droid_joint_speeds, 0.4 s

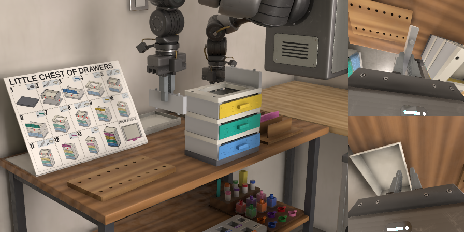R joints 83 16 -121 42 -62 20 31, 658 -306 852, 0 0 -100, -100 -2 0, 21. L joints 107 35 -115 130 -70 1 1, 411 235 1002, 0 0 -100, -3 -100 0, 13. Torso joints 800. Camera -587 1286 1361, 65 -71 -28, -74 -68 0

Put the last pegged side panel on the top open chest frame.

[0.00, 0.00, 0.00, 0.00, 0.00, 0.00, 0.00, 0.81, 0.17, -0.54, 0.26, 0.03, 0.03, 0.27, 0.58, 1.00, 0.000]
